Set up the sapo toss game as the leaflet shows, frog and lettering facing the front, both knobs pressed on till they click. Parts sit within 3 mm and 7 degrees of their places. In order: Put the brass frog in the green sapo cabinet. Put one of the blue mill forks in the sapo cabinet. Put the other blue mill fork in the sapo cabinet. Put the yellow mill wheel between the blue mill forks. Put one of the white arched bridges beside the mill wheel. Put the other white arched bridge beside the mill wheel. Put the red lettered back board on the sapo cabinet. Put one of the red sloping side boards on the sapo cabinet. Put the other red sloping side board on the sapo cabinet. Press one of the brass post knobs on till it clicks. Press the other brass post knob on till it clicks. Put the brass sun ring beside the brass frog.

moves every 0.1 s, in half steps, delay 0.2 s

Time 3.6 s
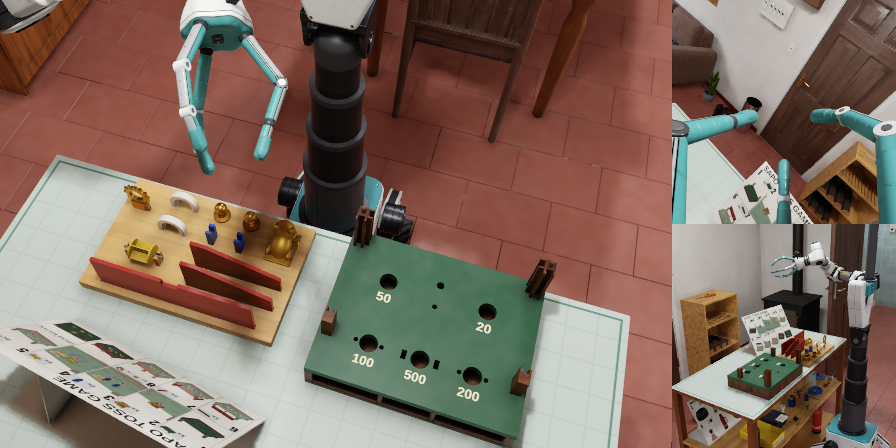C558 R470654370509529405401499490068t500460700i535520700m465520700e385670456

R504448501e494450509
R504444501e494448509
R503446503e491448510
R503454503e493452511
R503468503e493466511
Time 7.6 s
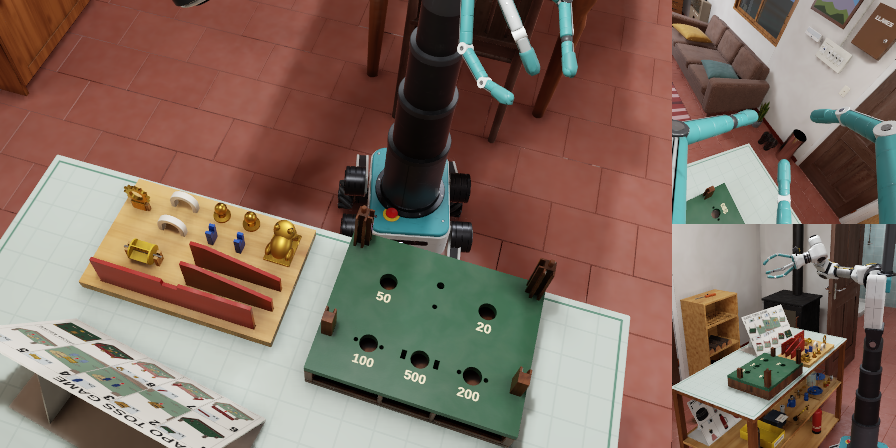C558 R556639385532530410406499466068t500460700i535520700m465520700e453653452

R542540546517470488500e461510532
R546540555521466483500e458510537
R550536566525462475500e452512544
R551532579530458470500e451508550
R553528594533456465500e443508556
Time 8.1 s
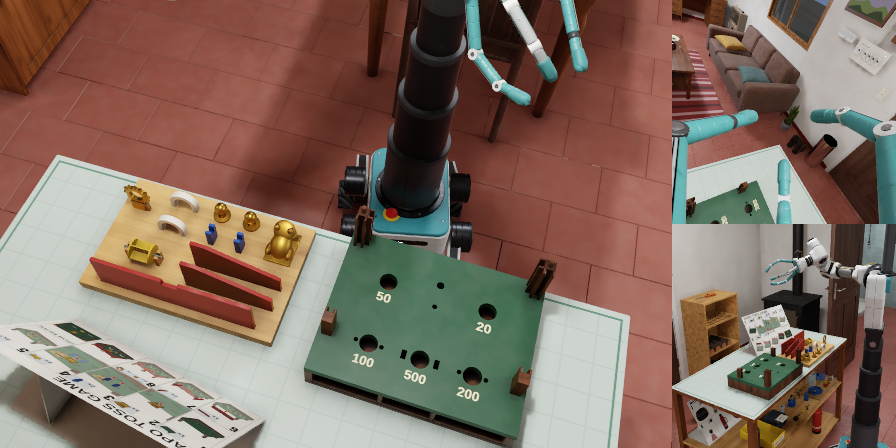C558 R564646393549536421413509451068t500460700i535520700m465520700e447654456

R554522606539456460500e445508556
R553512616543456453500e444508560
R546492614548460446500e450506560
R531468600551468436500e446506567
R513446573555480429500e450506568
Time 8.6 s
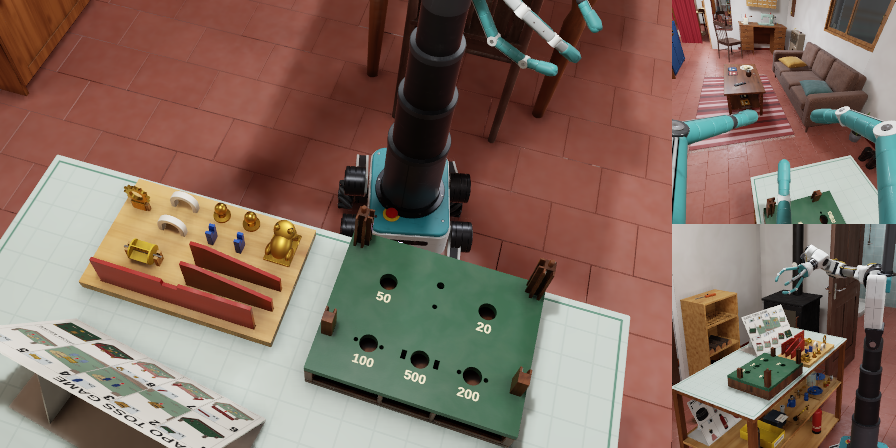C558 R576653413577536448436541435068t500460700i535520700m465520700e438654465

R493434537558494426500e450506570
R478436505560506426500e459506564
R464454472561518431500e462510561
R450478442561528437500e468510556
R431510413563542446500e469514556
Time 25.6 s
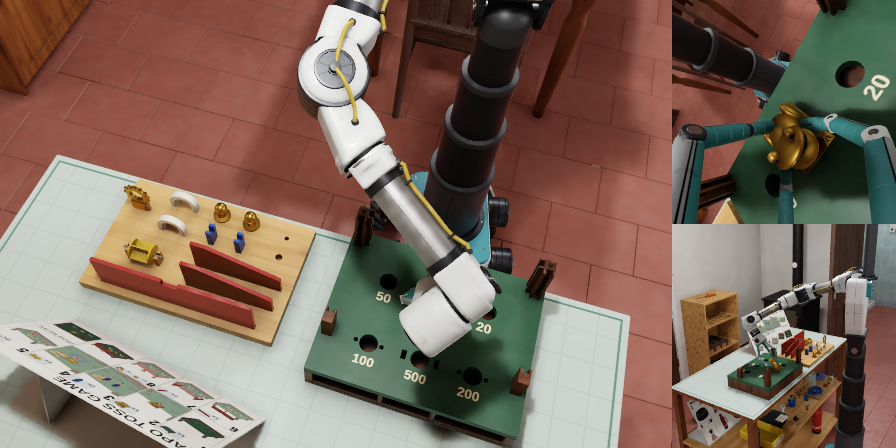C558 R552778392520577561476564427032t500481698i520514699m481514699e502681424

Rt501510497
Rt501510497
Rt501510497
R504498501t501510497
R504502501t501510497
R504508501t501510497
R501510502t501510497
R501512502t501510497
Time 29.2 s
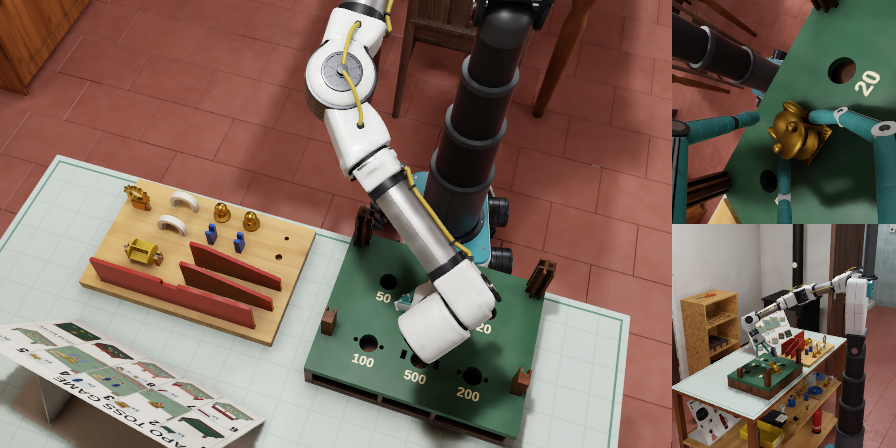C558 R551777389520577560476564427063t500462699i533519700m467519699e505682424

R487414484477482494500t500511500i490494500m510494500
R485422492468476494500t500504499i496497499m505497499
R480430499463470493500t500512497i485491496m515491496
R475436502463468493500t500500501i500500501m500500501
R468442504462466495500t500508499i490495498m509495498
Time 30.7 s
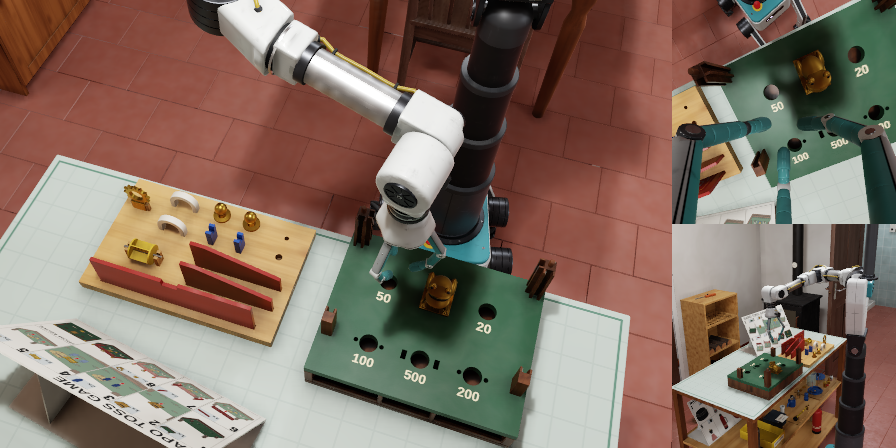C558 R528748386503600508533506406034t500477700i520512699m480511699e464658444

R443506529468462513500
R445508530469462515500
R447510532469462517500
R449512533468464519500
R449514533470464521500
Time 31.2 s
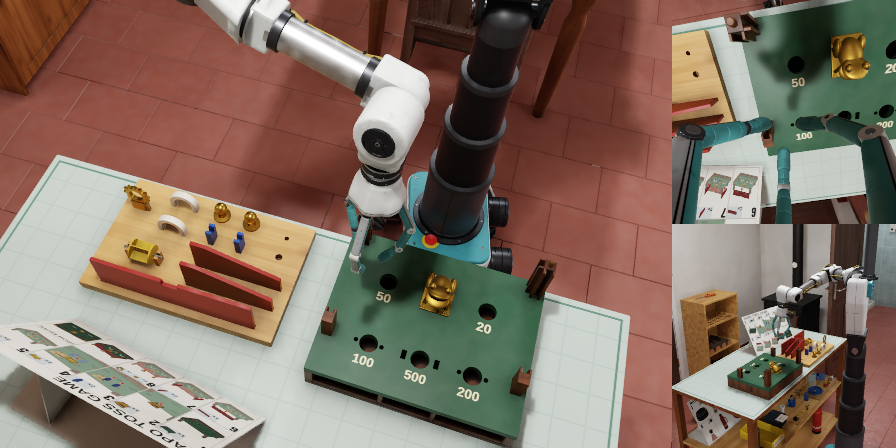C558 R516749390496599485557490419034t500477700i520512699m480511699e453658459

R449516533470464521500
R449518533471464524500
R448520534471466526500
R450520535471466526500
R452522535472466528500
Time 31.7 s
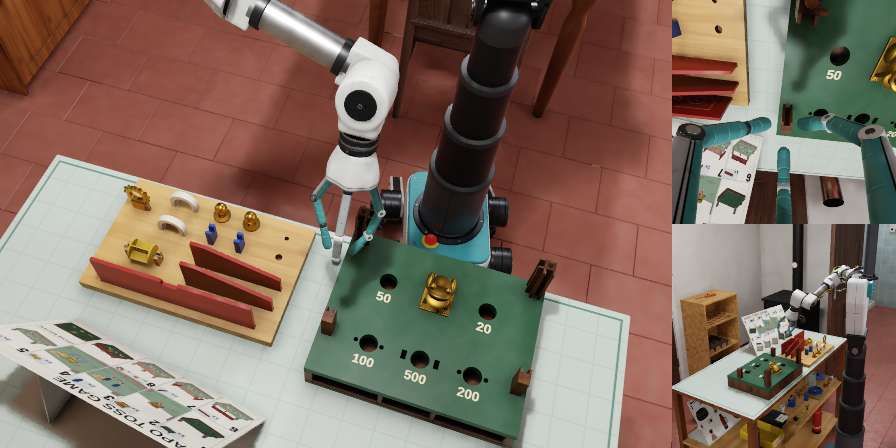C558 R504752394488592463577485438034t500477700i520512699m480511699e446660475

R453524538472468530500
R453526538474468531500
R453526540476472529500
R455524538479476526500
R462522538485482519500
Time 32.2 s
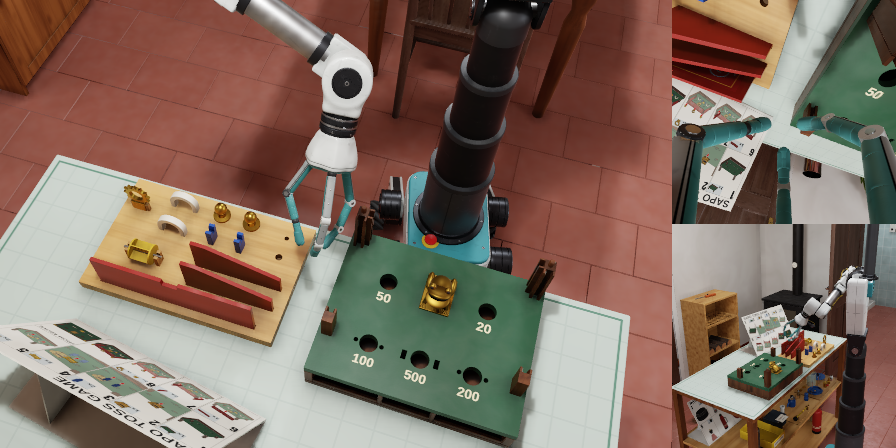C558 R493757400482580443591493460034t500477700i520512699m480511699e442662490

R477514527
hold
hold
hold
hold
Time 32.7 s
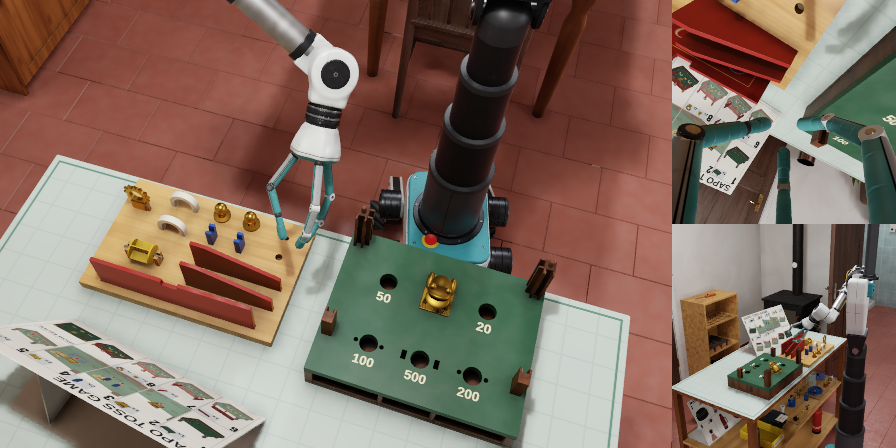C558 R487760405480573435595499469034t500477700i520512699m480511699e440661499

hold
hold
R502498500
R500496500
hold
R502496500
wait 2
B498497500
B491488500
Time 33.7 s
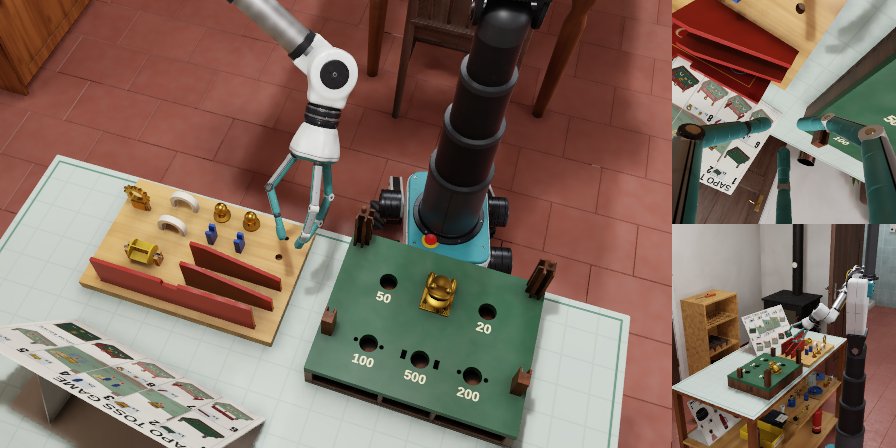C558 R486760404480573435595499469034t500477700i520512699m480511699e440661499

B482475500
B474463500
R488502507498500500500 B469456500
R489502503 B467454500
B470459500
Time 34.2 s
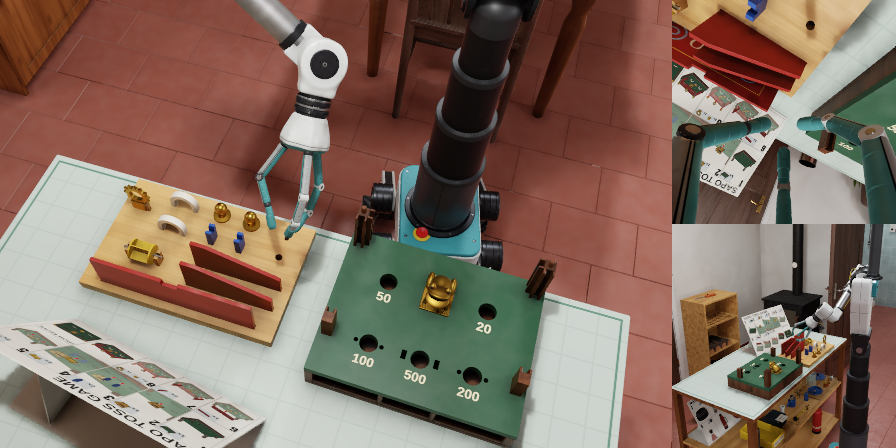C558 R479759412479573435595500469034t500477700i520512699m480511699e431661508

B476469500
B485482500
B494494500
hold
hold
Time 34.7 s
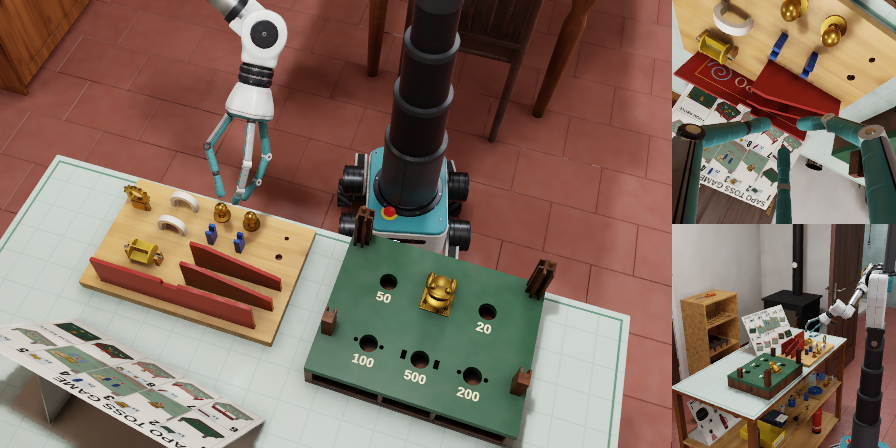C558 R457760428480573435595498469034t500477700i520512699m480511699e413662522

hold
hold
hold
hold
hold
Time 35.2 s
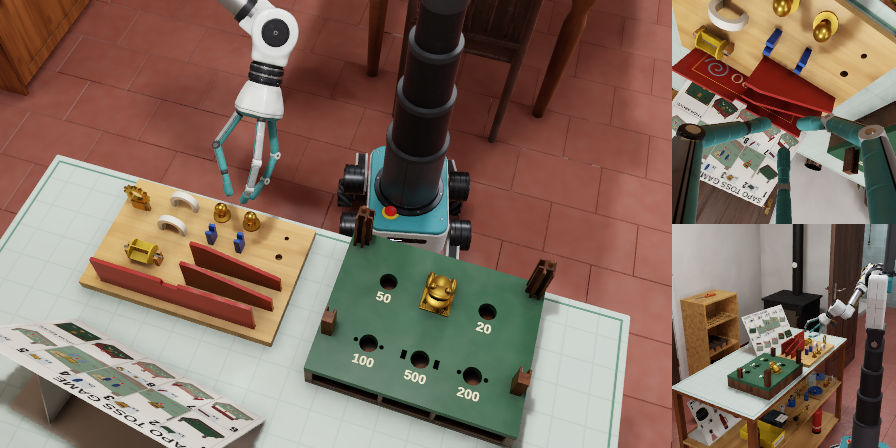C558 R461759427479573435595500469034t500477700i520512699m480511699e414662521

hold
hold
hold
R505514505
R504536507
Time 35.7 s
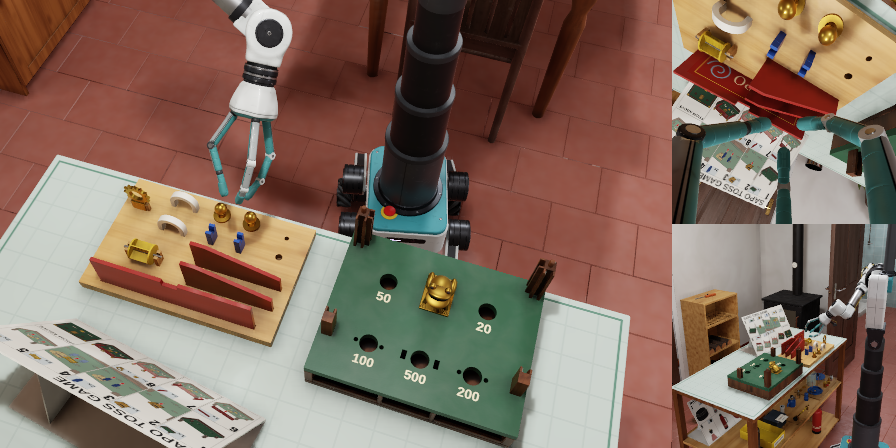C558 R459760427479573435595499469034t500477700i520512699m480511699e413661522

R505570512
R507594512
R508610510
R507610506500498500500
R504594501
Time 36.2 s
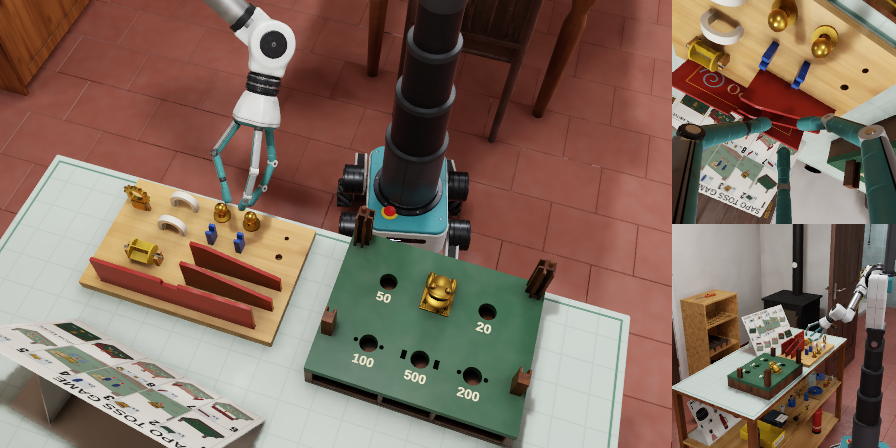C558 R460769428479573435595499469034t500477700i520512699m480511699e414666518

R501572496e514530468
R501542496e509518480
hold
hold
hold
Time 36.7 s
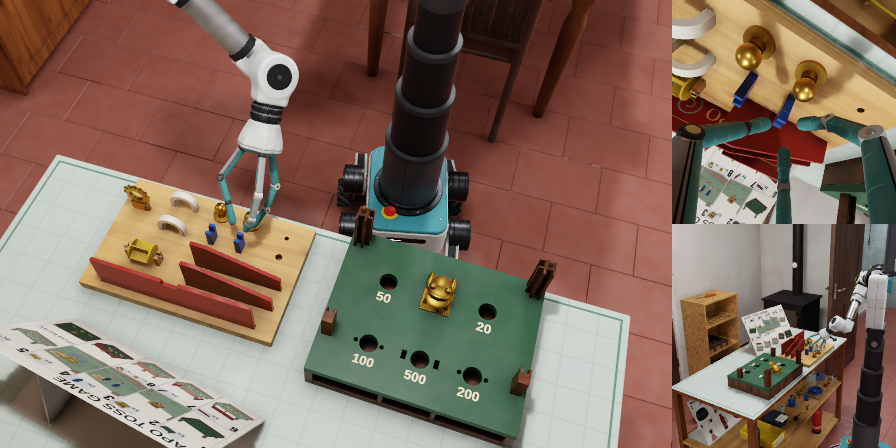C558 R460787428480573435595499470034t500477700i520512699m480511699e418674511

hold
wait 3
R500498502
hold
hold
hold
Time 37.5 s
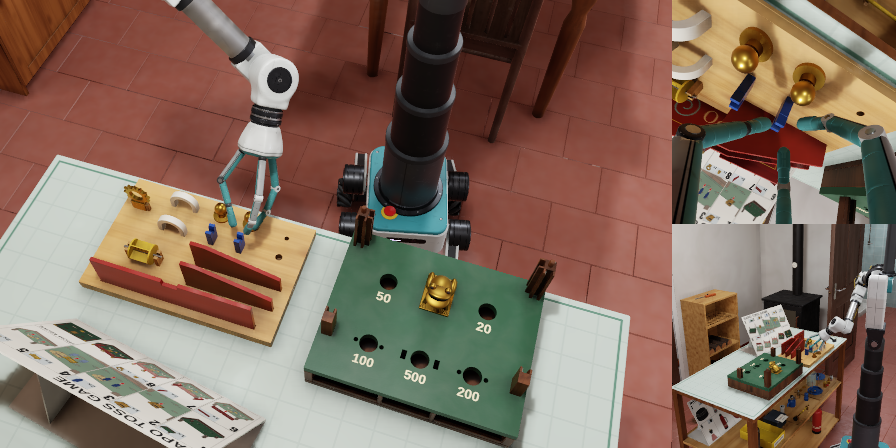C558 R460788428480573435595499470034t500477700i520512699m480511699e418675510

hold
R501504496500500502500
R498514491501500502500
R498524485
R498528483t500503500i498499500m502499500
R498528483t500506500i496497500m504498500
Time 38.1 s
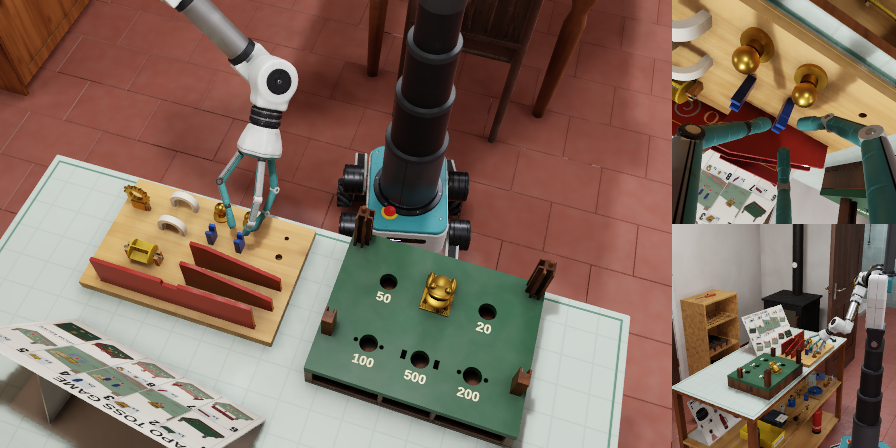C558 R460789427479573435595500470034t500477700i520512699m480511699e418675510

R497526487
R498518491t500506500i496498500m504498500
Rt500506500i496498500m504498500
Rt500506500i496498500
Rt500500499i496497500m504498500
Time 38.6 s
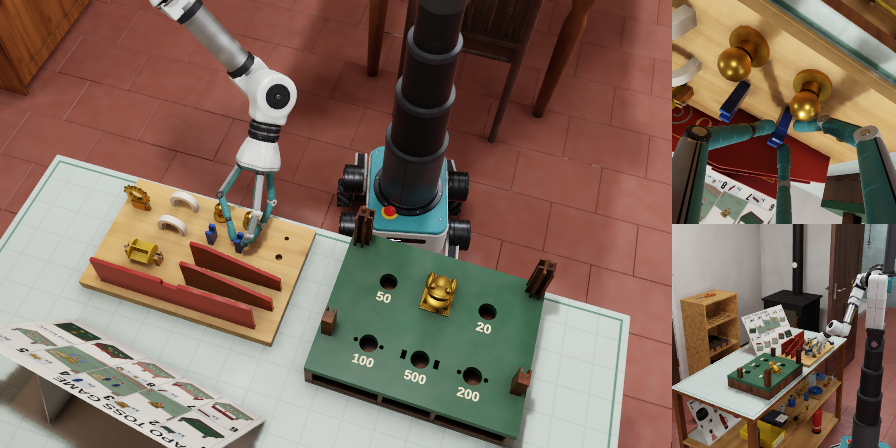C558 R459795424479573435595501470023t500483700i516509699m484509699e420679507

Rt500500499i500499500m504497500
Ri501500500m504497500
Rt500501500m504497500
Rt500503499i495497499m503497499
Rt500510497i488493496m509493496
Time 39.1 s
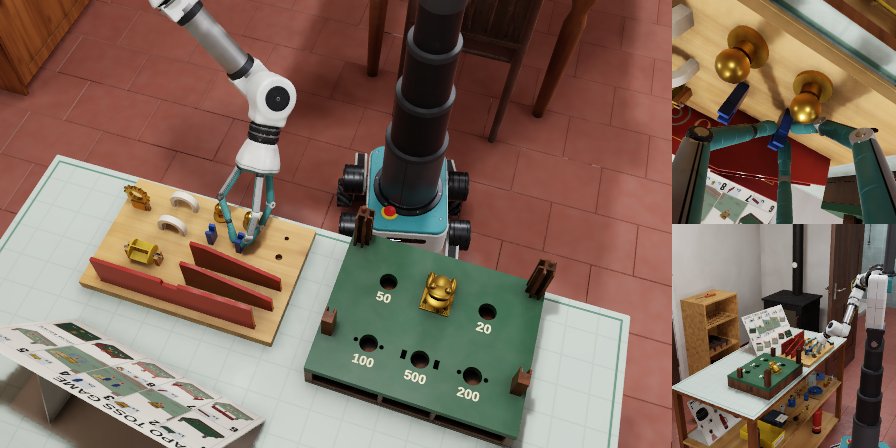C558 R458795424479573435595501470016t500485700i513508700m489507700e420679507

Rt500516494i482489492m515490492
Ri484489492m516489492
Rt500517494i488489494
Rt500516495m511489495
Ri489489495
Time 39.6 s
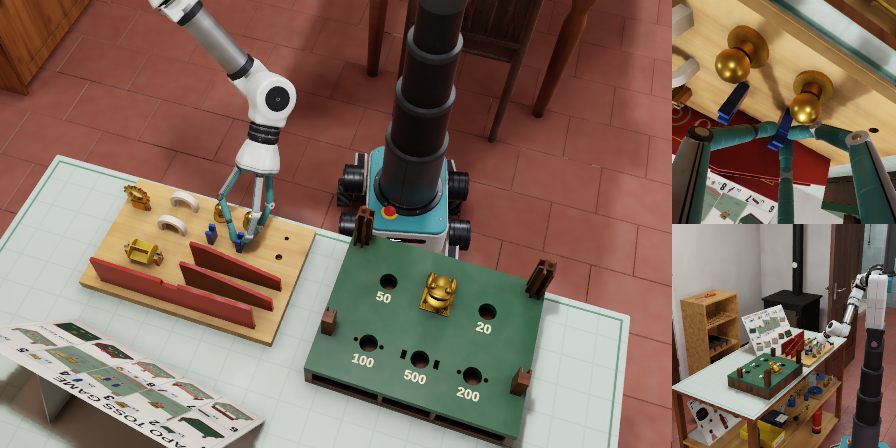C558 R458795424479573435595501470006t500486699i505506697m495506697e420679507

Rm511488495
hold
R502490500
R502478500
R502464500i490488494m510488494
R501456502
R501460502
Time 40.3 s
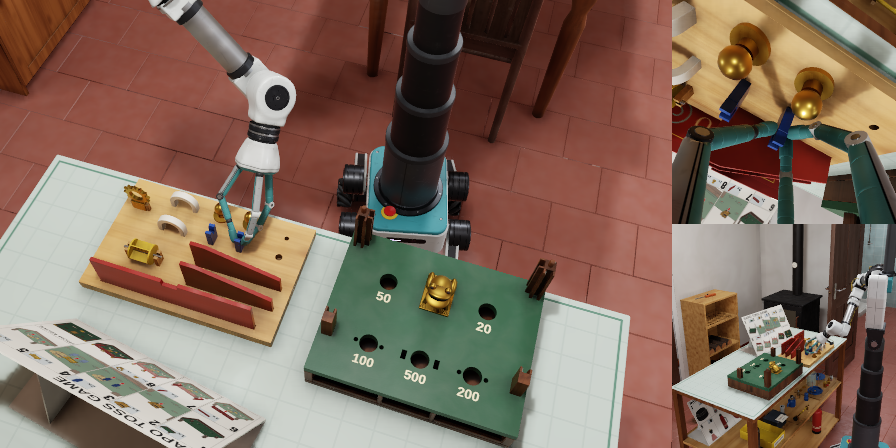C558 R458794424479573435595501470006t500486699i505506698m496505698e420678507

R503472503
Rm509487494
hold
Rt500517494i491487495
hold
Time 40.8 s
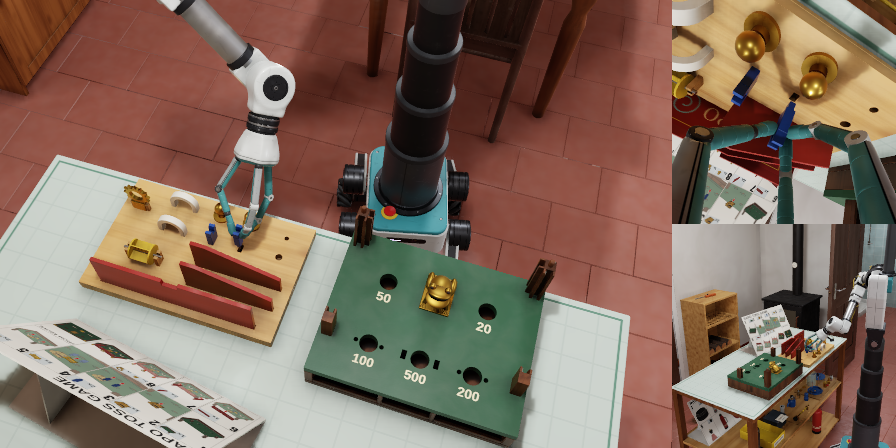C558 R458788424479573435595501470006t500485699i505505697m495505698e419675509

R502494500
R507480498
R515460491m508487495
R532434481e495476495
R549418469
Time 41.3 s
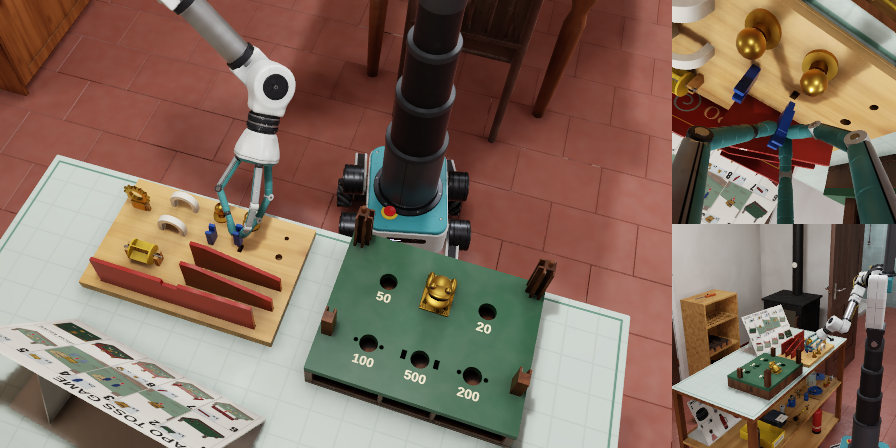C558 R459787423479573435595501470006t500485699i505505698m496505698e418675509

R569414455
R584418445498502501500
R596428435
R604436431i492487495m507487495
R609446428e546522404
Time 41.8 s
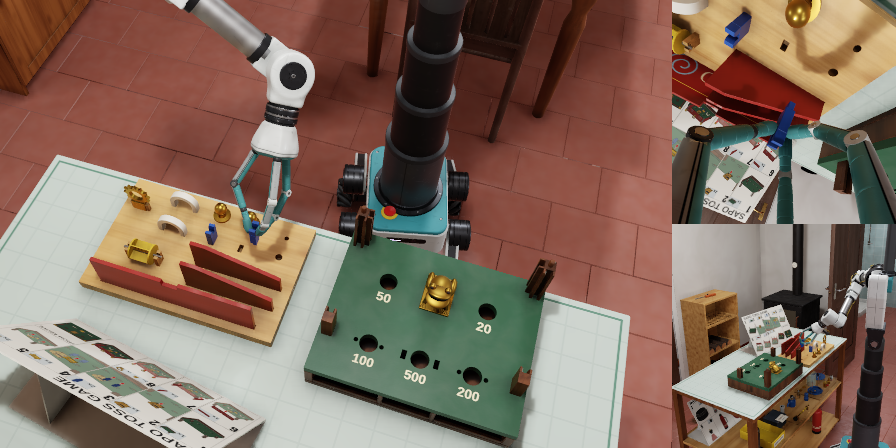C558 R470772415479573435595500470006t500485699i505505698m495505698e419673505

R611454427e554518398
R611460425e563518396
R611466425498502500500e571520398
R614472423e576520401
R616476424t500518493i493487495m506487495e584518403
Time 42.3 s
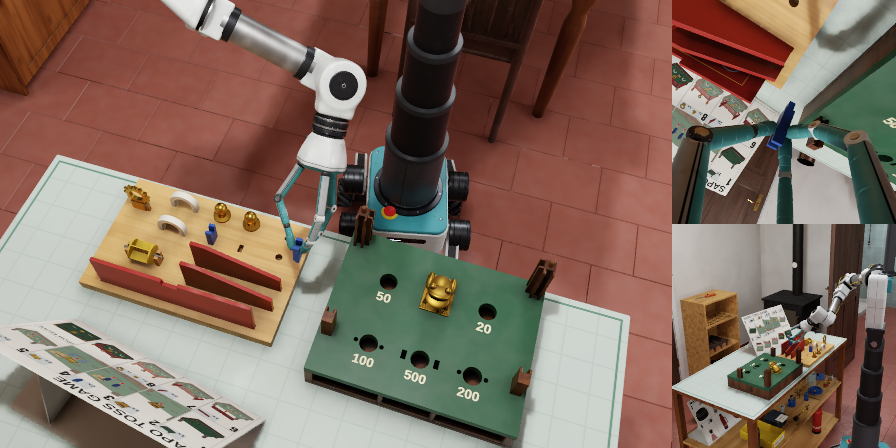C558 R491762400478573435595501469006t500485699i505504698m495504698e429677485

R616482424
R616486424
R616492422
R614496421498502500500i494487495m505487496e605516425
R614504423e610516432
